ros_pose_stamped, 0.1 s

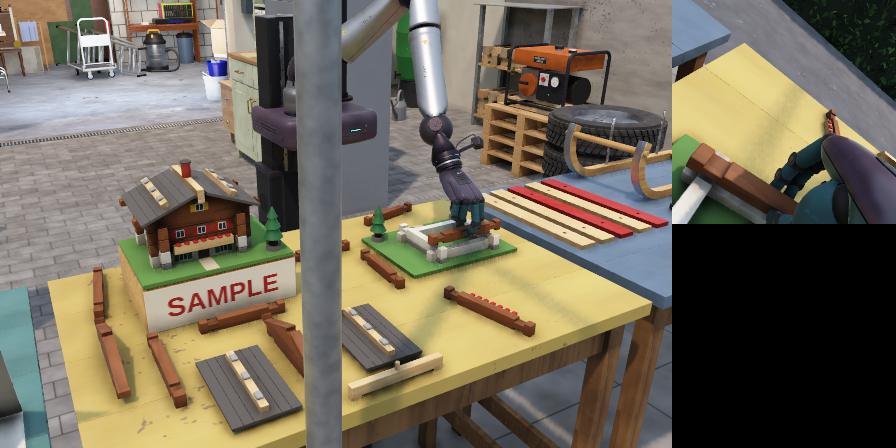R 562 145 73, 1 1 -100, 100 -3 1, 13, tips 14 31 124, 24 59 126, 6 59 125, -10 43 56, -22 42 51. Base. Camera 1541 -727 616, -81 44 -38, 48 88 0
pose: {position: {x: 0.5616, y: 0.1447, z: 0.0731}, orientation: {x: -0.718, y: -0.696, z: -0.005, w: 0.000}}
gripper: {position: 0.0127}
thumb: {thumb_x: 0.0144, thumb_y: 0.0313, thumb_z: 0.1241}
index: {index_x: 0.0238, index_y: 0.0586, index_z: 0.1259}
middle: {middle_x: 0.0055, middle_y: 0.0594, middle_z: 0.1253}
ring: {ring_x: -0.0103, ring_y: 0.0428, ring_z: 0.0561}
little: {little_x: -0.0220, little_y: 0.0417, little_z: 0.0505}
base: {forward: 0.0000, left: 0.0000, turn_left: 0.000}

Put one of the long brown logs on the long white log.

pose: {position: {x: 0.5615, y: 0.1450, z: 0.0641}, orientation: {x: -0.722, y: -0.692, z: -0.004, w: 0.000}}
gripper: {position: 0.0000}
thumb: {thumb_x: 0.0170, thumb_y: 0.0542, thumb_z: 0.1154}
index: {index_x: 0.0219, index_y: 0.0457, index_z: 0.1208}
middle: {middle_x: 0.0056, middle_y: 0.0497, middle_z: 0.1202}
ring: {ring_x: -0.0104, ring_y: 0.0430, ring_z: 0.0561}
little: {little_x: -0.0216, little_y: 0.0418, little_z: 0.0504}
